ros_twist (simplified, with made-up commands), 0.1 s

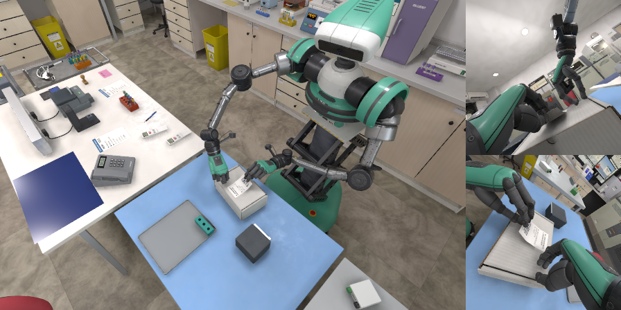R 594 -91 93, -1 -6 -100, 20 98 -6, 12, tips 15 33 124, 24 60 125, 7 61 125, -10 40 66, -22 39 60. L 511 -9 112, 85 -2 -52, -53 -3 -85, 0, tips 14 -41 123, 23 -52 124, 4 -52 125, -10 -43 56, -22 -42 51. Base. Camera 949 535 1070, -36 -55 -75, -82 57 -2

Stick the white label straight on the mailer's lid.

right_twist: {linear: {x: 0.002, y: 0.009, z: 0.044}, angular: {x: 0.00, y: 0.00, z: 0.00}}
right_gripper: {position: 0.016}
right_thumb: {thumb_x: 0.000, thumb_y: 0.000, thumb_z: 0.000}
right_index: {index_x: 0.000, index_y: 0.000, index_z: 0.000}
right_middle: {middle_x: 0.000, middle_y: 0.000, middle_z: 0.000}
right_ring: {ring_x: 0.000, ring_y: 0.000, ring_z: 0.000}
right_little: {little_x: 0.000, little_y: 0.000, little_z: 0.000}
left_twist: {linear: {x: 0.000, y: 0.000, z: 0.000}, angular: {x: 0.00, y: 0.00, z: 0.00}}
left_gripper: {position: 0.000}
left_thumb: {thumb_x: 0.000, thumb_y: 0.000, thumb_z: 0.000}
left_index: {index_x: 0.000, index_y: 0.000, index_z: 0.000}
left_middle: {middle_x: 0.000, middle_y: 0.000, middle_z: 0.000}
left_ring: {ring_x: 0.000, ring_y: 0.000, ring_z: 0.000}
left_little: {little_x: 0.000, little_y: 0.000, little_z: 0.000}
cmd_vel: {linear: {x: 0.000, y: 0.000}, angular: {z: 0.00}}
